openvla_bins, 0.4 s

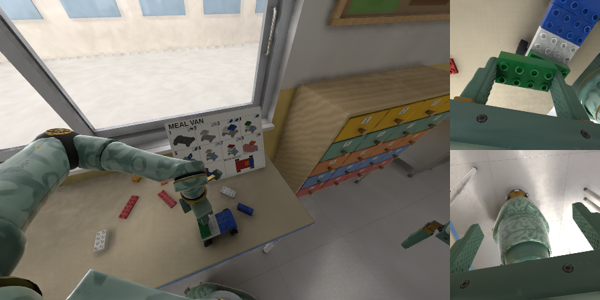R 474 260 323, -4 80 60, 47 55 -69, 110. L -83 207 502, 0 70 72, 53 61 -59, 62. Base. Camera 614, 0 -70 -72

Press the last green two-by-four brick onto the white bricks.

128 128 128 128 128 128 255 157 145 123 129 154 154 122 128 128 128
